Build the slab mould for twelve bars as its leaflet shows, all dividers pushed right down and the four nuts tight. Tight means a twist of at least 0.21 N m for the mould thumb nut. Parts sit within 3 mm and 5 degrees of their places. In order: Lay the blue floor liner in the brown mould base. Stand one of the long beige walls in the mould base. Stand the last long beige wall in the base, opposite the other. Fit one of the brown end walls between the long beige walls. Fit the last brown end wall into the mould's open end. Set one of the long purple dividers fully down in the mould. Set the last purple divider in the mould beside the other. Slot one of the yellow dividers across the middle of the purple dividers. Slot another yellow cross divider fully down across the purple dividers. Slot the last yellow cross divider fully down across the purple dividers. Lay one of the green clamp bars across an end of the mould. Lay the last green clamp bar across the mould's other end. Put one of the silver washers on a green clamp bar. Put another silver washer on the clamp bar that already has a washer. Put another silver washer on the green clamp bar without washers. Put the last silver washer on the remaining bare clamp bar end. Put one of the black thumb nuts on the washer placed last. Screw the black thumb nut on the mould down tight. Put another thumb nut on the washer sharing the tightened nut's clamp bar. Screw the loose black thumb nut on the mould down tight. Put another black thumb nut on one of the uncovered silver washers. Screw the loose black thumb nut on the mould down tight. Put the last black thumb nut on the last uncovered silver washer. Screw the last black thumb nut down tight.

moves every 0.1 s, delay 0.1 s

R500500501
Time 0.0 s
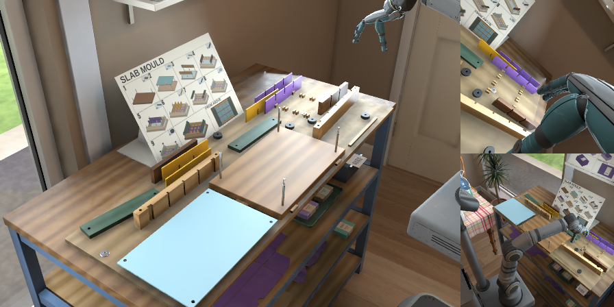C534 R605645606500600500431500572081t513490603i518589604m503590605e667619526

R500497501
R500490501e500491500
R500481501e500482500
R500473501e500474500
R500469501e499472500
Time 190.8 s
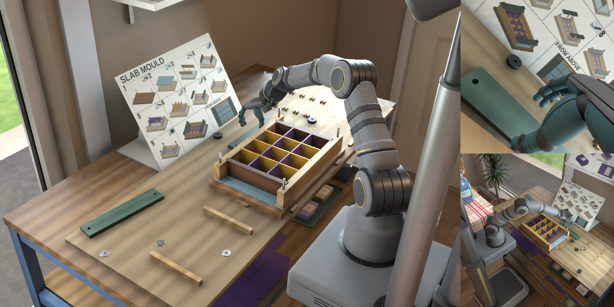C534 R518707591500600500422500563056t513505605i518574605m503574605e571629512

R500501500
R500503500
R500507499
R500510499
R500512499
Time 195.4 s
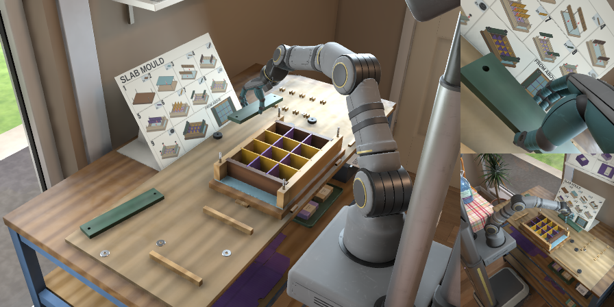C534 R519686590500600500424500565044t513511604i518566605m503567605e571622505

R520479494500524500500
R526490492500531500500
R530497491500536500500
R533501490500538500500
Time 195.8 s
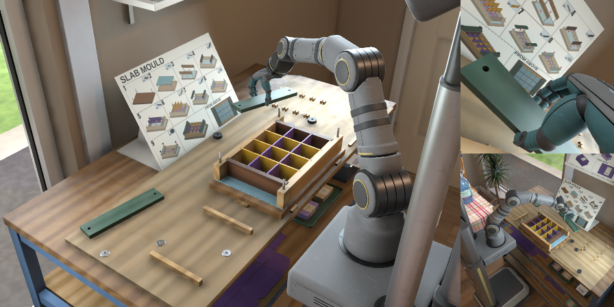C534 R527681588500600500449500586044t513511604i518566605m503567605e570615496

R534502490500540499500
R534503491500540499500
R534503491500540499500
R534503491501540499500
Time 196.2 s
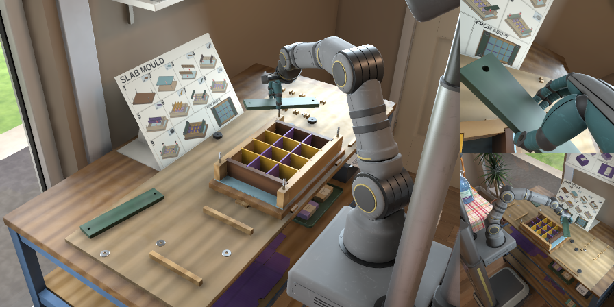C534 R537682585500600500486500599044t513511604i518566605m503567605e567612489

R535503490501541499500
R534503491501540499500
R531503492500537499500
R528503493500533499500
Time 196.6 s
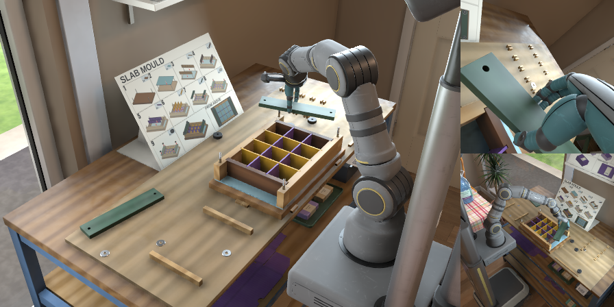C534 R549683581500600501537500593044t513511604i518566605m503567605e562611484

R521502494500525499500
R515501496500518499500
hold
hold
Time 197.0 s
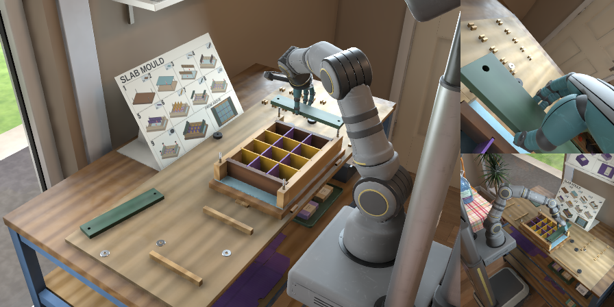C534 R555684580500600501559499581044t513511604i518566605m503567605e559612484

hold
hold
R500501500498500497500
R500503500496501494500
R500504500496501494500
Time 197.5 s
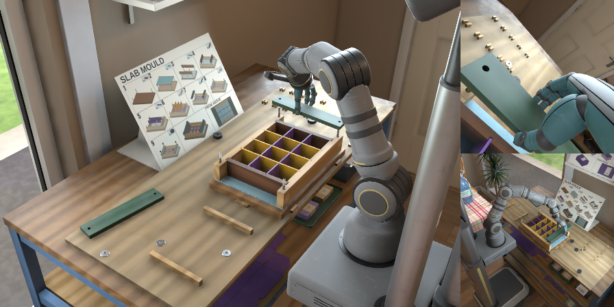C534 R555684579501600500559499581044t513511604i518566605m503567605e559612484

R499505501
R500505501
R500506501
R500505500
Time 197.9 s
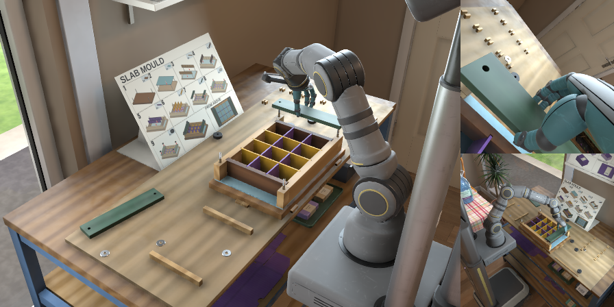C534 R555686580506600497560499580044t513511604i518566605m503567605e556614486

R500505500
R500504500
R500504500
R500503500
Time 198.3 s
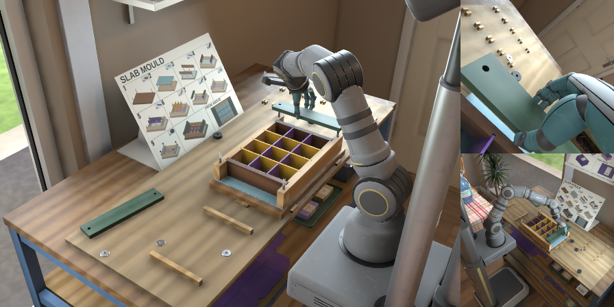C534 R556688579506600497560499580044t513511604i518566605m503567605e556615487

R500503500
hold
hold
hold
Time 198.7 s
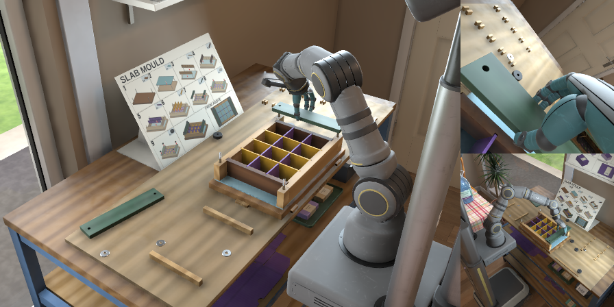C534 R555689579506600497560499580044t513511604i518566605m503567605e556615487

hold
R500504500
R500507500
R500512500
R500514501
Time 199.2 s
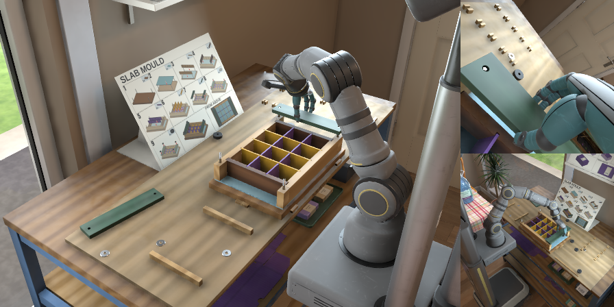C534 R556691579506600497560499580044t513511604i518566605m503567605e555615487

R500513501
R500510501
R500507500
R500505500
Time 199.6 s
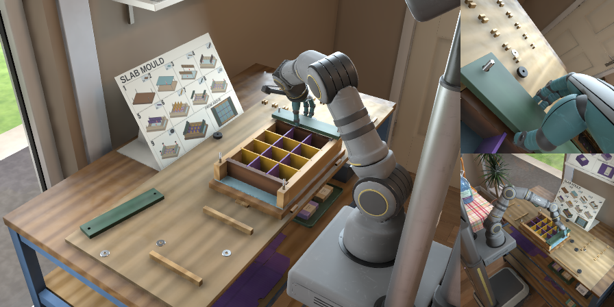C534 R556695580506600497560499580044t513511604i518566605m503567605e554617488

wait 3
Rt501506500i500497500m500498500
Rt500499500i500499500m500499500
Ri500501500m500501500
Rt500498500i500502500m500502500
Rt500498500i500503500m500503500
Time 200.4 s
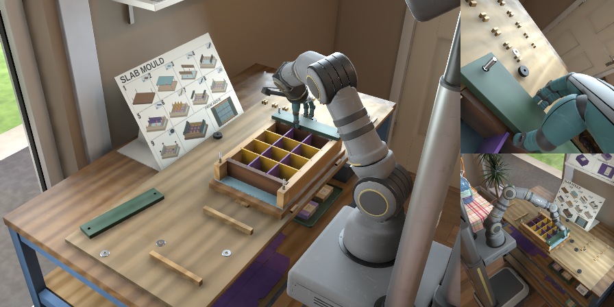C534 R555695579506600497560499580048t513508605i518568605m503569606e554617488

Rt500497500i500503500m500503500
Rt500494500i500507500m500507500
Rt500495500
Rt500497500
hold
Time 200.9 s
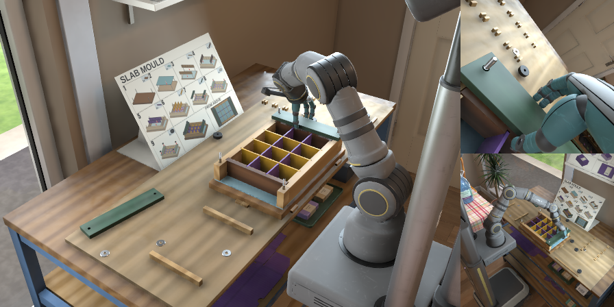C534 R555695579506600497560499580058t513504605i518574605m503574606e554617488

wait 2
R500497500
R500492500
R499484499
R496476498500498500500
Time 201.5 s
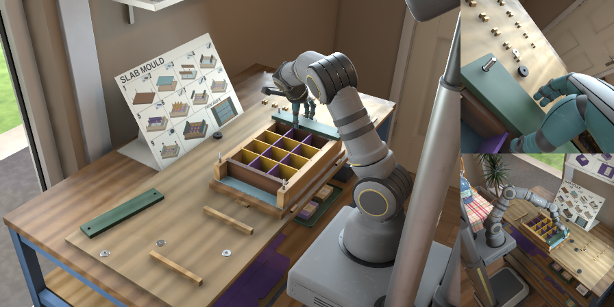C534 R556695579506600497560499580060t513503605i518576605m503576606e554616488

R488473493500496500500
R477473486500492500500
R465480477500489501500
R454488470500485501500
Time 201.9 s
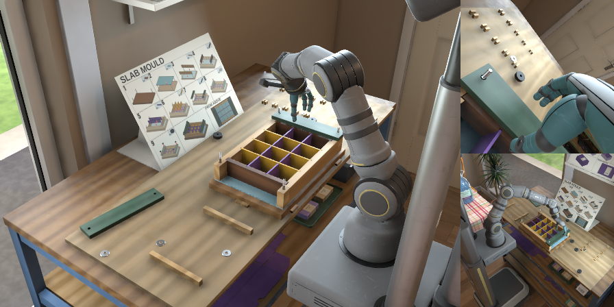C534 R551686577506600497555499583060t513503605i518576605m503576606e557612483

R446496465500483501500
R442500463500482501500
R440501462500481501500
R440502461500481501500
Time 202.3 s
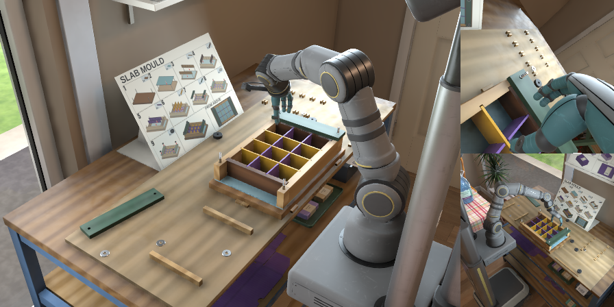C534 R536684567506600499541499591060t513503605i518576605m503576606e559610477

R440502461499481501500
R441502461499481501500
R441501462499481501500
R441501462500481501500
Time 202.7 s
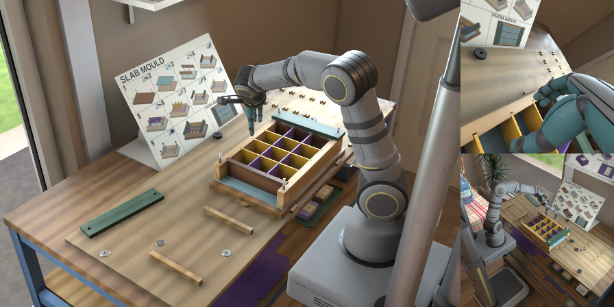C534 R515684554505600500520499598060t513503605i518576605m503576606e558609473

R441501462500481501500
R441502461500481501500
R441502461499481501500
R441502461499481501500
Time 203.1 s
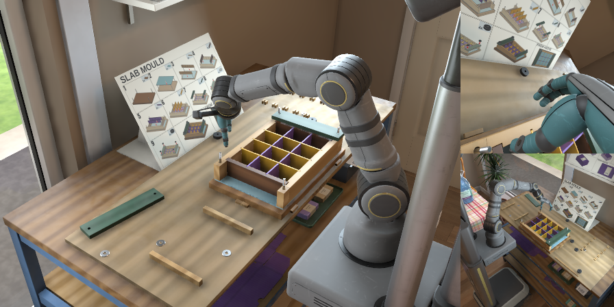C534 R493685539504600501495499600060t513503605i518576605m503576606e554611469

R441502462499481502500
R441502462500481502500
R441501463500481502500
R441501462499481501500
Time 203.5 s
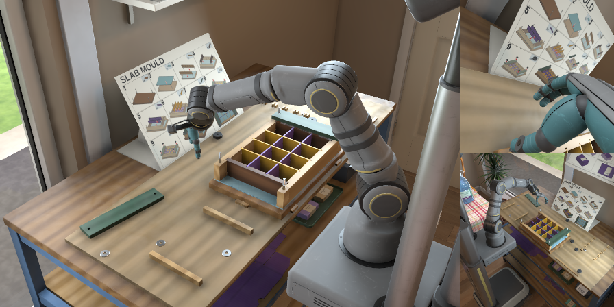C534 R473686526503600501473499596060t513503605i518576605m503576606e547614468

R441501462499480501500
R441502462499480501500
R441502462499481502500
R442502463499481502500
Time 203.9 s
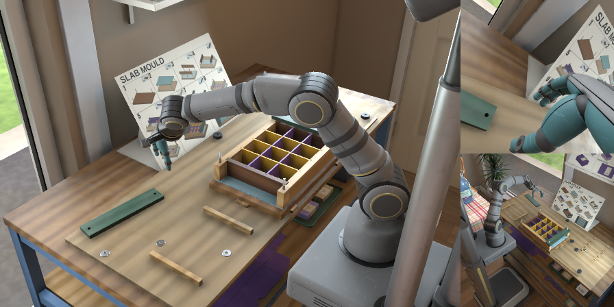C534 R453686513502600501452500588060t513503605i518576605m503576606e538621468

R447506466499483502500
R455513472499485501500
R466523479499489501500
R478533487500493501500
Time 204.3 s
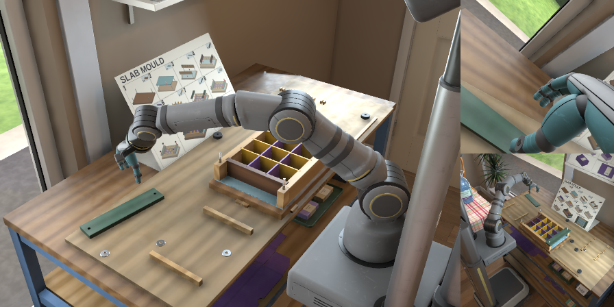C534 R435689502501600500436501577060t513503605i518576605m503576606e529631468

R488539493500496501500
R495540498500498501500
R499535500
R501526501
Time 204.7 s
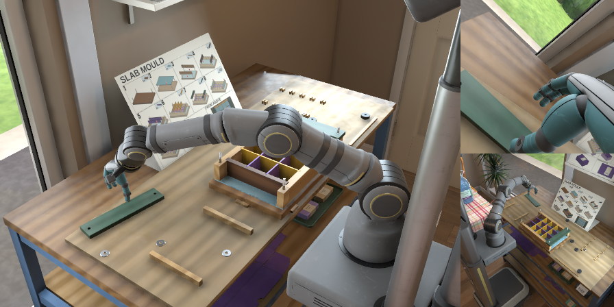C534 R431701499501600500432500573060t513503605i518576605m503576606e525637468

R501516501
hold
hold
hold
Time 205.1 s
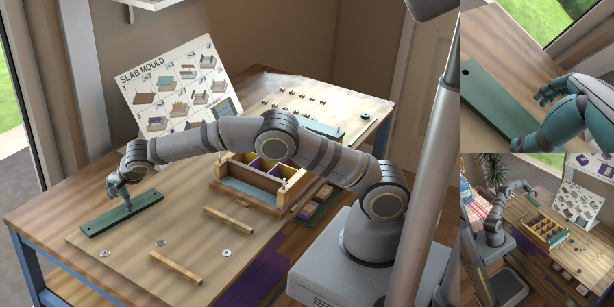C534 R431707499500600500432500573060t513503605i518576605m503576606e524638467

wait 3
R501499501
hold
hold
R501501501
R502503501
R502509501
R502514500
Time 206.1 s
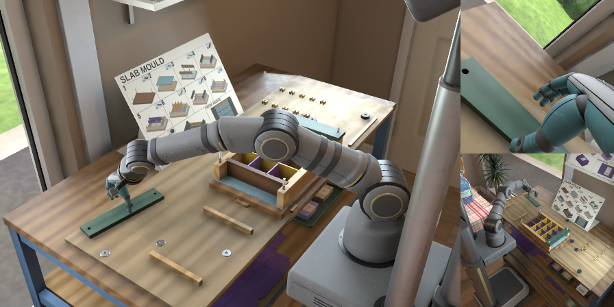C534 R431708499500600500432500573060t513503605i518576605m503576606e524638467

R501517500
R501515500
R501510501
R501504501
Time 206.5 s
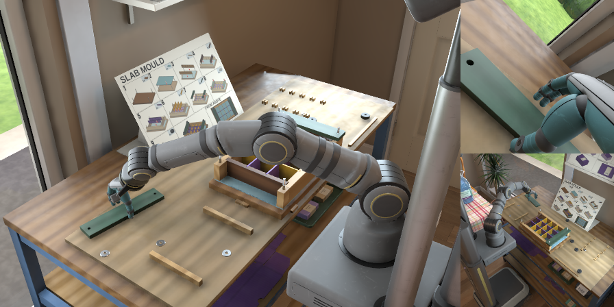C534 R431712499500600500432500573060t513503605i518576605m503576606e524640467

hold
hold
Rt500503500i500496500m500497500
Rt500505500i500494500m500495500
Rt500505500i500494500
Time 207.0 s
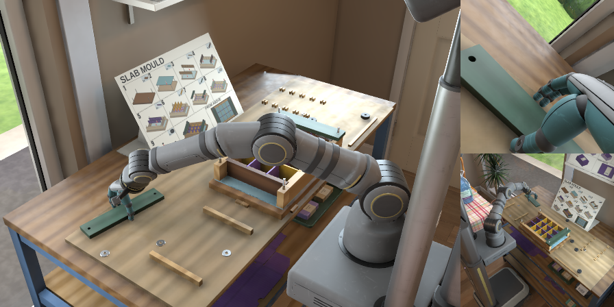C534 R431714499500600500432500573055t513505605i518572605m503574606e523640467

Rt500505500i500494500m500495500
Rt500504500i500494500m500495500
Rt500504500m500495500
Rt500499500i499500500m500495500
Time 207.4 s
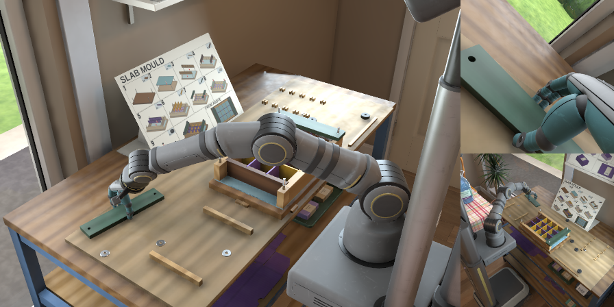C534 R431714499500600500432500573046t513509605i518567605m503568606e523640467

Rm500494500
Rt500504500i500498500m500499499
Rt500510499i500495500m500499499
Rt501514499i500492500m500498499
hold
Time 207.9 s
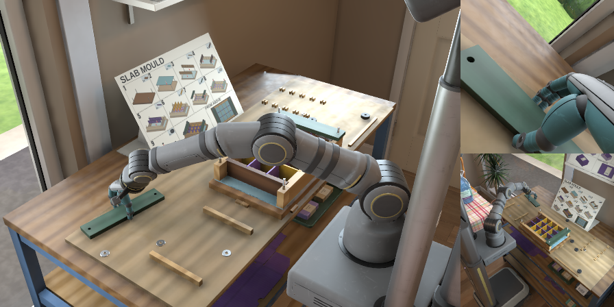C534 R431714499500600500432500573045t513509604i518566605m503567605e523640467

Ri500492499m500495499
hold
hold
Ri500494499
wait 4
Rt500512498
hold
hold
hold
R500497501
R501495501
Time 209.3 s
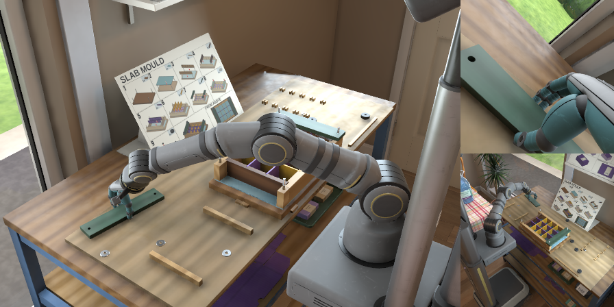C534 R431714499500600500432500573044t513510604i518566605m503566605e523640467

R506493502500503500500
R513492503500506500500
R526488505500512500500e512478494
R538484508500518500500
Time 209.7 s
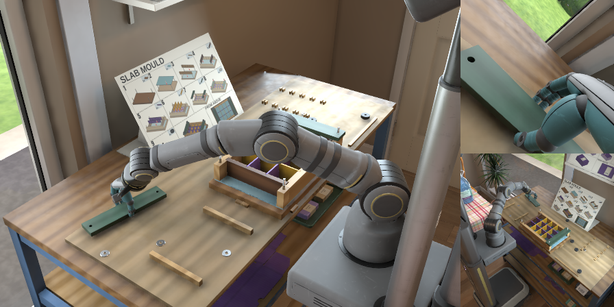C534 R435711500500600500437500577044t513510604i518566605m503566605e525637466

R551479511500524500500
R560475513500528500500
R565474513500531499500
R566473514500532499500
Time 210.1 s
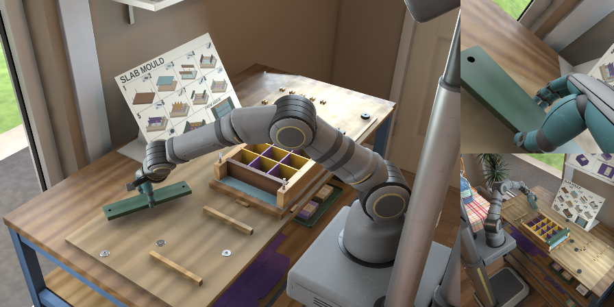C534 R450705503499600500458500591044t513510604i518566605m503566605e531628462

R566473514500532499500
R566473514500532499500
R567473514500532499500
R567473514500532499500
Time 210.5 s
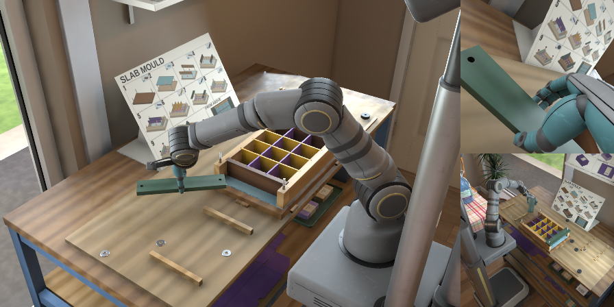C534 R475695508499600500498500600044t513510604i518566605m503566605e545615459

R567473514500532499500
R566474514500532499500
R565475513500531499500
R562478513500530499500
